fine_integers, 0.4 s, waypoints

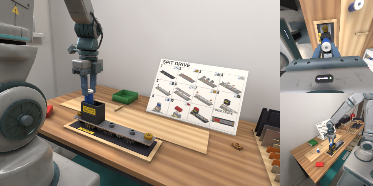R 394 105 1008, 0 0 -100, 100 0 0, 32. Base. Camera -69 -311 1220, 87 38 -32, 43 -90 9
39366,10477,100786,22193,22190,23,3231,0,0,0

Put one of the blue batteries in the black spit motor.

39366,10477,99786,22201,22160,-11,2262,-1,2,0
